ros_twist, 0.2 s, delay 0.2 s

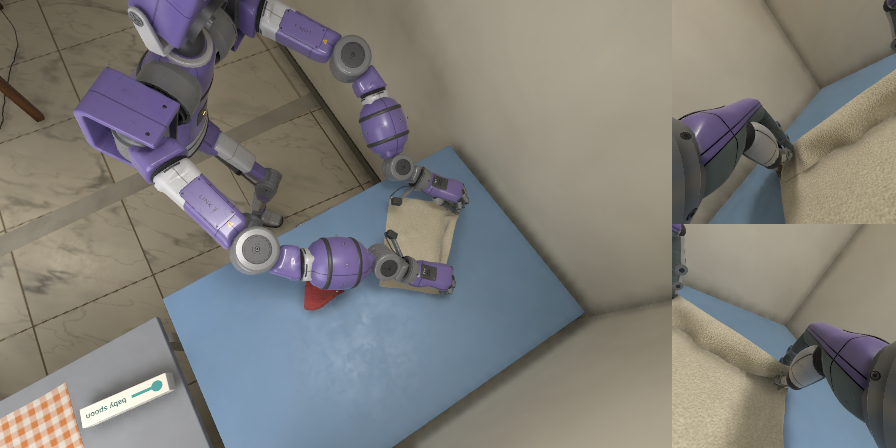R 760 -181 816, 38 6 -92, 91 14 39, 0, tips 16 38 125, 21 52 126, 4 49 126, -12 47 122. L 750 32 817, 51 2 -86, -86 -3 -51, 0, tips 15 -41 123, 21 -49 125, 3 -51 125, -13 -47 121. Base. Camera 560 -478 1785, -11 35 -93, 95 32 1

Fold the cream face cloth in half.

right_twist: {linear: {x: 0.000, y: 0.000, z: 0.000}, angular: {x: 0.00, y: 0.00, z: 0.00}}
right_gripper: {position: 0.000}
right_thumb: {thumb_x: 0.000, thumb_y: 0.000, thumb_z: 0.000}
right_index: {index_x: 0.000, index_y: 0.000, index_z: 0.000}
right_middle: {middle_x: 0.000, middle_y: 0.000, middle_z: 0.000}
right_ring: {ring_x: 0.000, ring_y: 0.000, ring_z: 0.000}
left_twist: {linear: {x: 0.000, y: 0.000, z: 0.000}, angular: {x: 0.00, y: 0.00, z: 0.00}}
left_gripper: {position: 0.000}
left_thumb: {thumb_x: 0.000, thumb_y: 0.000, thumb_z: 0.000}
left_index: {index_x: 0.000, index_y: 0.000, index_z: 0.000}
left_middle: {middle_x: 0.000, middle_y: 0.000, middle_z: 0.000}
left_ring: {ring_x: 0.000, ring_y: 0.000, ring_z: 0.000}
cmd_vel: {linear: {x: 0.000, y: 0.000}, angular: {z: 0.00}}
